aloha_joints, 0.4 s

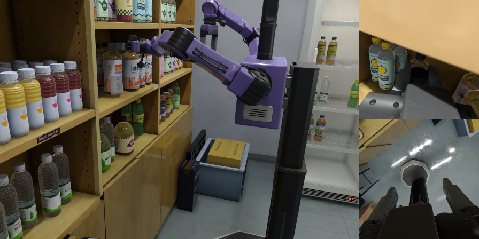R joints 162 62 61 111 73 147 -170, 349 -274 1261, 0 0 -100, -34 -94 0, 94. L joints 121 9 65 76 2 104 -114, 708 95 1279, 88 48 0, 48 -88 0, 33. Torso joints 763. Base. Camera 7 1291 1383, 28 -91 -31, -95 -31 4
[2.116, 0.153, 1.132, 1.334, 0.031, 1.819, -1.981, 0.36, 2.819, 1.081, 1.064, 1.938, 1.280, 2.567, -2.969, 1.00, 0.763, 0.000, 0.000, 0.000]

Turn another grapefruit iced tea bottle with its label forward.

[2.074, 0.463, 1.258, 1.639, -0.007, 1.449, -1.887, 0.25, 2.825, 1.085, 1.064, 1.944, 1.278, 2.571, -2.969, 1.00, 0.763, 0.000, 0.000, 0.000]
